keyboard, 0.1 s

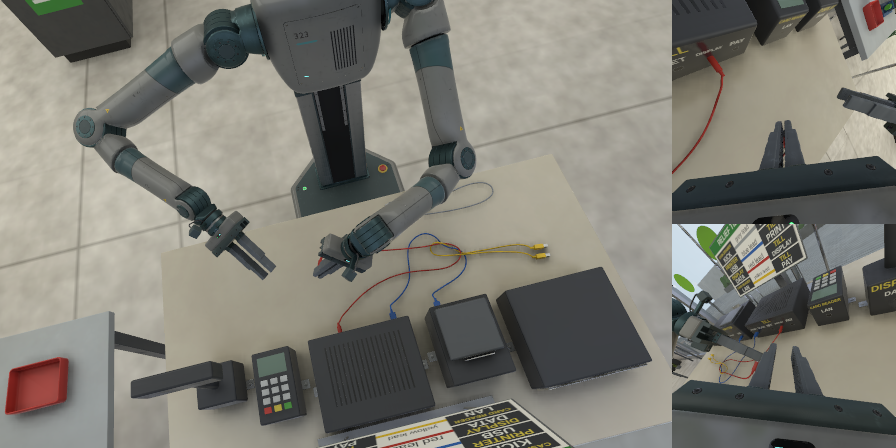R -292 1007 324, 68 44 -59, -70 64 -33, 28. L -157 1055 328, -59 81 -8, -80 -56 20, 4. Base. Camera 2010, -10 91 41, 99 10 0

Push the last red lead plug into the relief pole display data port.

R> d14 f2 w4 L> a3 r4 s7 i2 q6 j4 x4
